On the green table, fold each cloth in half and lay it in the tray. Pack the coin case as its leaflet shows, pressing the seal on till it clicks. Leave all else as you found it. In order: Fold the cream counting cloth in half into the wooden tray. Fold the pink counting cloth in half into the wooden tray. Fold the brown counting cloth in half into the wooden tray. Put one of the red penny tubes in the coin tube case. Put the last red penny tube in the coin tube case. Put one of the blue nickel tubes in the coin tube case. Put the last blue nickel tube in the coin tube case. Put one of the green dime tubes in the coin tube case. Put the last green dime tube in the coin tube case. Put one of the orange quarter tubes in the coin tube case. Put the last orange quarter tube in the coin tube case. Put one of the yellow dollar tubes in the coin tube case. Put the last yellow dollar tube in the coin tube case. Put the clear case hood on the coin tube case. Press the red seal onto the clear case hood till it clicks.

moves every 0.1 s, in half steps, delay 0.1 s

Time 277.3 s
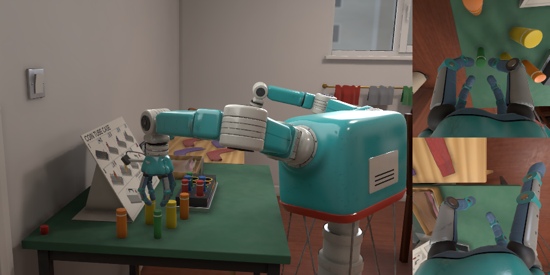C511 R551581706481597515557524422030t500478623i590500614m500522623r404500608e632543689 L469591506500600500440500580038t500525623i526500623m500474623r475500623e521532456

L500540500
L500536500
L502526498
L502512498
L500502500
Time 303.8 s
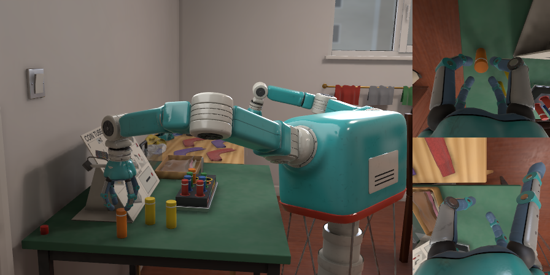C511 R551581706481597515557524422030t500478623i590500614m500522623r404500608e632543689 L444595506500600500430500572043t500529623i529500623m500472623r471500623e504528469

L502524500
L502518498
L500508498
hold
hold
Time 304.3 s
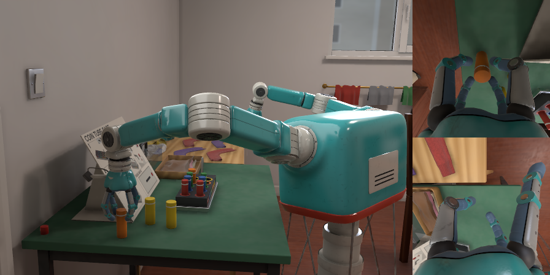C511 R551581706481597515557524422030t500478623i590500614m500522623r404500608e632543689 L444602506501600500430501572043t500529623i529500623m500472623r471500623e503529469

hold
Lt500495500i496500500m500504500r505500500
hold
Lm500504500r505500500
Lt500495500i496500500m500504500r505500500
Li496500500m500504500r505500500
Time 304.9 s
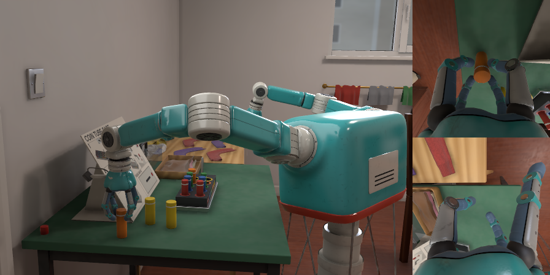C511 R551581706481597515557524422030t500478623i590500614m500522623r404500608e632543689 L444601506501600500430501572035t500524623i525500623m500475623r476500623e503529469

L502498500t500496500m500504500r505500500
Lt500495500i496500500m500504500r505500500
Lt500501500i496500500m500504500r505500500
Lt500501500m500504501r501500500
Li496500500m500505500
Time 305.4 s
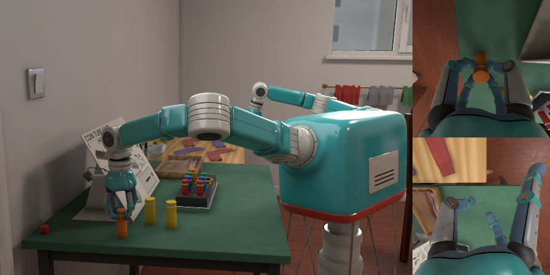C511 R551581706481597515557524422030t500478623i590500614m500522623r404500608e632543689 L444601506501600500430500572026t500520623i520500623m500480623r481500624e503529469

Lt500495498i495500498m500505498r507500497
Lt500489496i487500494m500512493r516500493
Lt500487494i485500492m500515491r519500491
Lt500488495r517500491
Lt500489495
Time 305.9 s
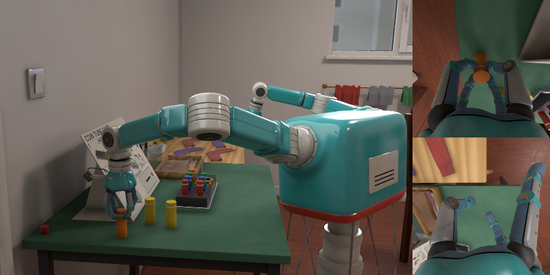C511 R551581706481597515557524422030t500478623i590500614m500522623r404500608e632543689 L444602506501600500430501572023t500519623i518500622m500483622r483500623e503529469

Lm500514493
hold
hold
L500474498
L502448500500500502500
L506418504e514500488
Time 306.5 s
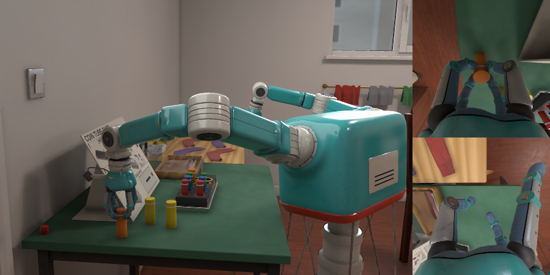C511 R551581706481597515557524422030t500478623i590500614m500522623r404500608e632543689 L444600506501600500430501572022t500519623i518500622m500483622r483500623e503528469

L512402508t500488495i484499492m500515493r518499491
L520410516500502500500t500487493i482499490m500517491r520499489
L530428528t500485493i480499490m500519490r522499488
L542448548500504500500t500484492i479499489m500520489r523499487
L553466564i479499489r523499487
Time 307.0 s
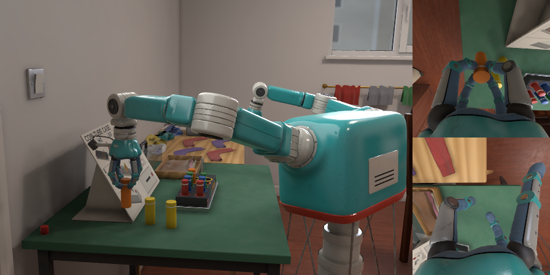C511 R551581706481597515557524422030t500478623i590500614m500522623r404500608e632543689 L447581509500600500431500572022t500518623i518500622m500483622r483500623e506528467

L561478578i479499489r523499487
L563482585500502498500
L563484585
L561488584500502500500
L559488580502502500500i479499489m501520489r523499487
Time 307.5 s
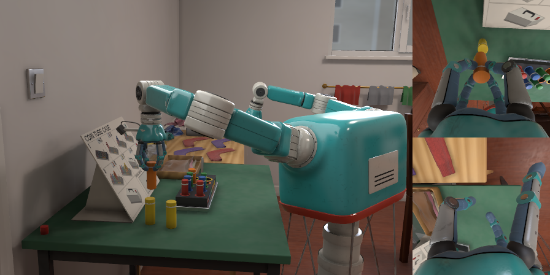C511 R551581706481597515557524422030t500478623i590500614m500522623r404500608e632543689 L463573531500600500432500574022t500518623i518500622m500483622r483500623e502527471

L555488580502502500500i479499489m501520489r523499487
L555490580500502498500i479499489r523499487
L555492582500502498500i479499489r523499487
L553492582500502500500i479498489m501519490r523498487e459498562
L551494582500504500500i479498489m501519490r523498487
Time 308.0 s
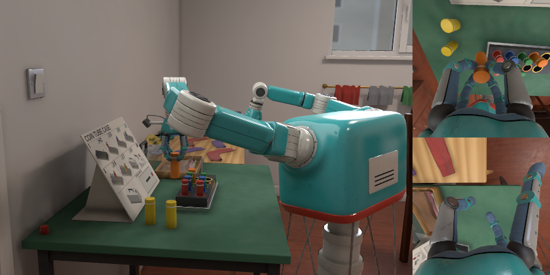C511 R551581706481597515557524422030t500478623i590500614m500522623r404500608e632543689 L478572553500600500434500575022t500518623i518500622m500483622r483500623e492529483

L547494584i479498489m501519490r523498487
L545498588i479498489m501519490r523498487
L543500592502502500500i479498489m501519490r523498487
L543504592i479498489m501519490r523498487
L541508586500502500500i479498489m501519490r523498487
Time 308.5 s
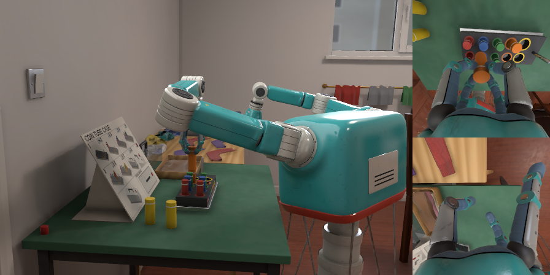C511 R551581706481597515557524422030t500478623i590500614m500522623r404500608e632543689 L489572574500600500435500576022t500518623i518500622m500483622r483500623e482528506

L537516576500502500500i479498489m501519490r523498487
L533538564i479498489m501519490r523498487
L528560548502502500500i479498489m501519490r523498487
L518564526i479498489m501519490r523498487e496520530
L508552508i479497489m501519490r523497487e496518510
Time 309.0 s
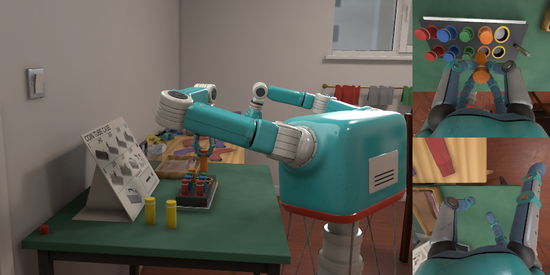C511 R551581706481597515557524422030t500478623i590500614m500522623r404500608e632543689 L500581597500600500437500578022t500518623i518500622m500483622r483500623e478532528

L502526498i479497489m501519490r523497487e496514498
Li479497489m501519490r523497487e498506496
L500496498500500500500i479497488m501519490r523497486
Li479497488m501519490r523497486
L502494498t500484491i479497488m502519490r523497486
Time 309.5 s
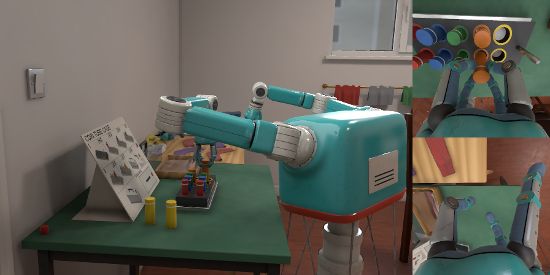C511 R551581706481597515557524422030t500478623i590500614m500522623r404500608e632543689 L500589598500600500437500578022t500518623i518500622m500483622r483500623e478535529

Li479497488m502519490r523497486
Li479497488m502519490r523497486
Li479497488m502519490r523497486
Li479497488m502519490r523497487
Li479497488m502519490r523497487
L500500500i479497488m502519490r523497487
L500502502i479497488m502519490r523497487
L502504500i479497488m502519490r523497487
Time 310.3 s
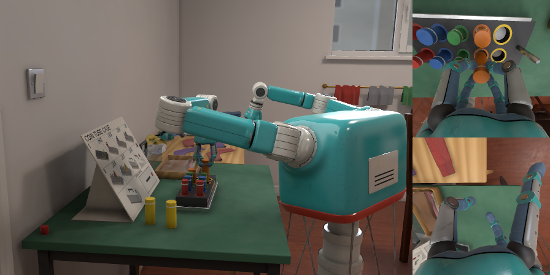C511 R551581706481597515557524422030t500478623i590500614m500522623r404500608e632543689 L500589598500600500437500578022t500518622i518500622m500483622r483500623e478535529

L502504498i479496488m502519490r523496487
L502504498i479496488m502519490r523496487
L502502498i479496488m502519490r523496487
L502504498i479496488m502519490r523496487
L502506498i479496488m502519490r523496487
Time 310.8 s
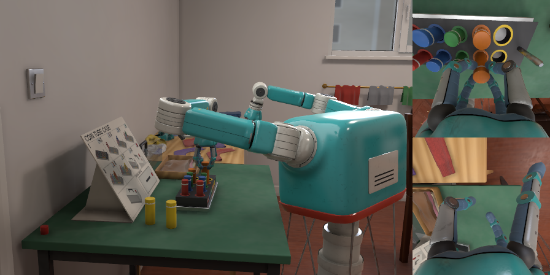C511 R551581706481597515557524422030t500478623i590500614m500522623r404500608e632543689 L500591598500600500437500578022t500518622i518500622m500483622r483500623e478536530

L500506500i479496488m502519490r523496487
L500506500i479496488m502519490r523496487
L502506500i479496488m502519490r523496487
L502508498t500485492i479496488m502519490r523496487
L502508498i479496488m502519490r523496487
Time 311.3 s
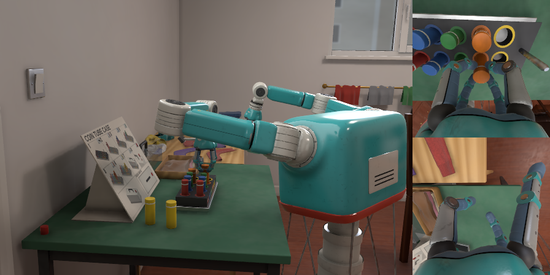C511 R551581706481597515557524422030t500478623i590500614m500522623r404500608e632543689 L500594598500600500437500578022t500518622i518500622m500483622r483500623e477537530

L502506498i479496488m502519490r523496487
L502506500i479496488m502519490r523496487
L502506500i479496488m502519490r523496487
L500506498i479496488m502519490r523496487
L500506498i479496488m502519490r523496487
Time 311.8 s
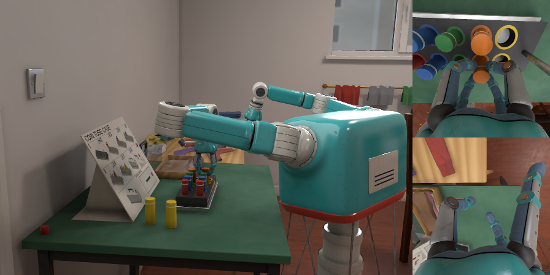C511 R551581706481597515557524422030t500478623i590500614m500522623r404500608e632543689 L500597598500600500437500578022t500518623i518500622m500483622r483500623e477539530

L502508498i479496488m502519490r523496487
L502508498i479496488m502519490r523496487
L500496498i479496489m502519490r523496487
Li480496489m502520490r523496487
L500496500i479496488m502520490r523496487
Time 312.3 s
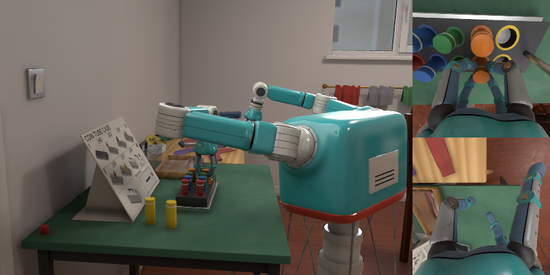C511 R551581706481597515557524422030t500478623i590500614m500522623r404500608e632543689 L500598598500600500437500578022t500518622i518500622m500483622r483500623e477539530

Li479495488m502520490r523495487
Li479495488m502520490r523495487
Li479495488m502520490r523495487
L502498498t500490495i485498493m502513494r515497492
Lt500498499i496499499m500503499r504499499
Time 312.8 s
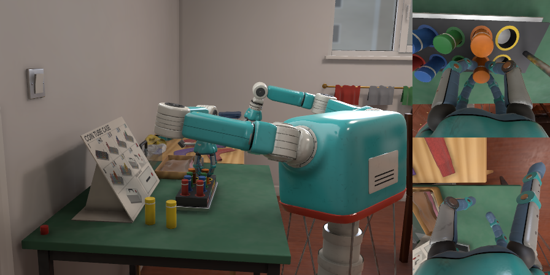C511 R551581706481597515557524422030t500478623i590500614m500522623r404500608e632543689 L500598598500600500437500578022t500518622i518500622m500483623r483500623e477539530

Lt500501500i501500500m500499500r499500500
Lt500502500i502500500m500498500r498500500
Lt500503500i503500500m500497500r497500500
Lt500505500i505500500m500494500r493500500
Lt500506500i507500500m500493500r492500500
Li505500500r494500500
hold
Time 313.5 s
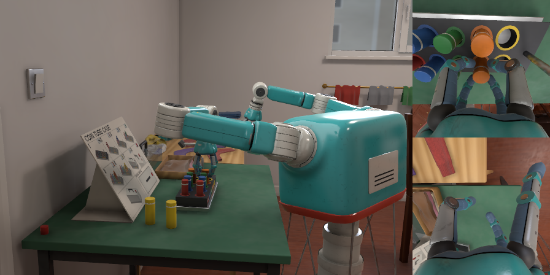C511 R551581706481597515557524422030t500478623i590500614m500522623r404500608e632543689 L500598598500600500437500578034t500524623i524500623m500477623r476500623e477540530

hold
hold
hold
L500472500t500503500i503500500m500496500r497500500
L500446496
L494438474500502500500m500497500
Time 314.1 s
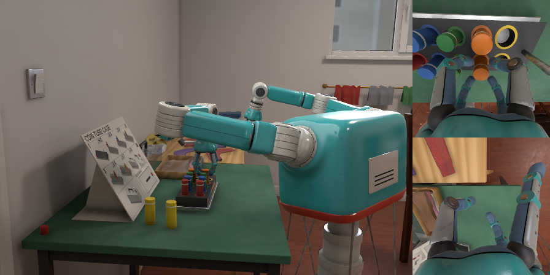C511 R551581706481597515557524422030t500478623i590500614m500522623r404500608e632543689 L500594598500600500437500578043t500528623i528500623m500472623r472500623e477539530

L488444446500506500500i502500500
L479460420500508500500
L473478406500508500500
L471492400500508500500
L471496402500508500500
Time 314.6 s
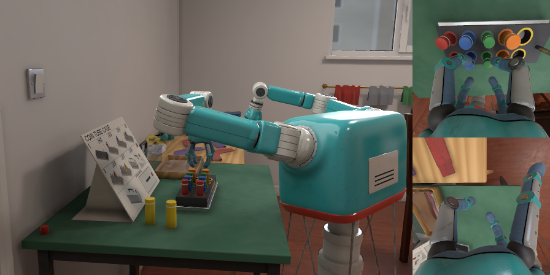C511 R551581706481597515557524422030t500478623i590500614m500522623r404500608e632543689 L496584582500600500441500581046t500530623i530500623m500470623r470500623e479533512

L469496404500508500500
L469498404500508500500
L469498404500508500500
L469498404500508500500
L469498404500508500500
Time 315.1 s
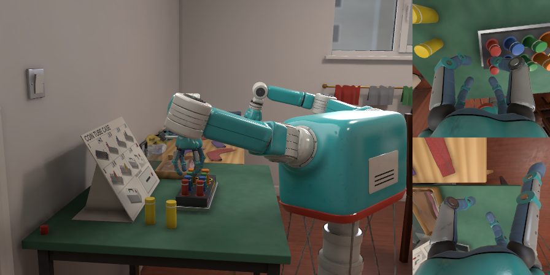C511 R551581706481597515557524422030t500478623i590500614m500522623r404500608e632543689 L487584554500600501448499585046t500530623i530500623m500470623r470500623e491530484

L467502406498508500500
L467512408498508500500e564490441
L469524412500508500500e560494450
L475524428500506502500e550496462
L484520446500506502500
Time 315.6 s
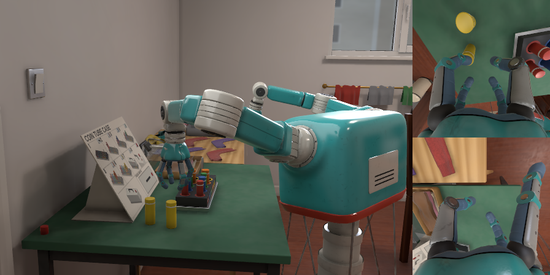C511 R551581706481597515557524422030t500478623i590500614m500522623r404500608e632543689 L478588529500600500454500589046t500530623i530500623m500470623r470500623e508526466

L490512470
hold
hold
hold
hold
hold
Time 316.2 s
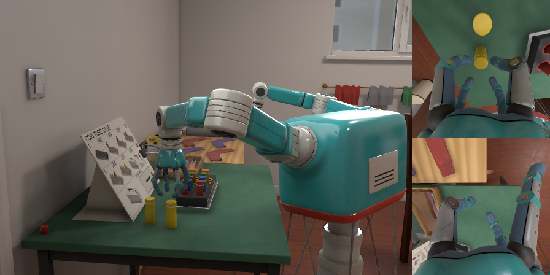C511 R551581706481597515557524422030t500478623i590500614m500522623r404500608e632543689 L476591524500600500456500590046t500530623i530500623m500470623r470500623e513526463

L502498502
hold
hold
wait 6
L500508496
L500520494
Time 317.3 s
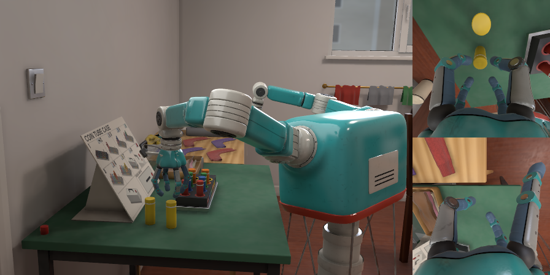C511 R551581706481597515557524422030t500478623i590500614m500522623r404500608e632543689 L476591524500600500456500590046t500530623i530500623m500470623r470500623e513526463

L500530496
L500536498500498500500
L500534498
L502526498
hold
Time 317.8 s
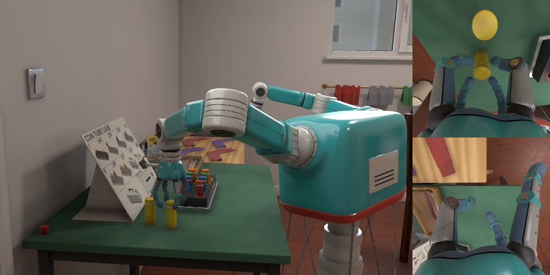C511 R551581706481597515557524422030t500478623i590500614m500522623r404500608e632543689 L476600524500600500455500589046t500530623i530500623m500470623r470500623e512525464

hold
L500498500
hold
Lt500497500i496500500m500504500r505500500
Lt500496500m500505500r506500500
Li496500500m500505500
Lt500496500i496500500m500505500r506500499
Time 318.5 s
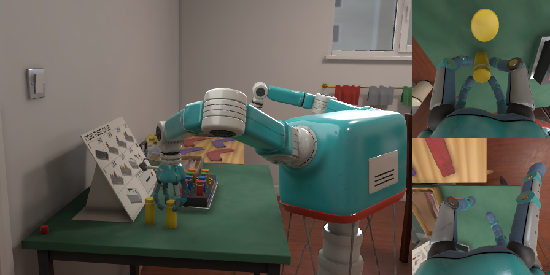C511 R551581706481597515557524422030t500478623i590500614m500522623r404500608e632543689 L476601524500600500455500589040t500527623i528500623m500473623r474500623e511526464

Lt500496500i496500500m500505500r506500499
Lt500496500i496500500m500505500r505500500
Lt500496500i496500500m500505500r505500500
Lt500496500i496500500m500505500r499500500
Lt500496500i495500500m500505500
